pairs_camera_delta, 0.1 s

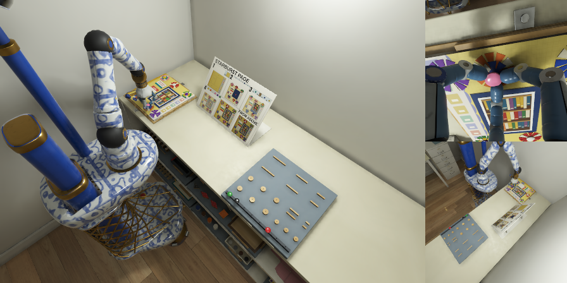R -376 -209 1375, 1 61 79, -6 -79 61, 17, tips 0 -21 132, 12 8 132, -12 8 132. Base. Camera 983, 0 -62 -79

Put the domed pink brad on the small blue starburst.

position x=-1 y=+0 z=+2 rotation rx=-0.2 ry=-0.4 rz=+0.3 grip=-14 thumb thumb_x=+0 thumb_y=+3 thumb_z=-1 index index_x=-2 index_y=-2 index_z=-1 middle middle_x=+2 middle_y=-2 middle_z=-1 | base forward=+0 left=+0 turn_left=+0.0
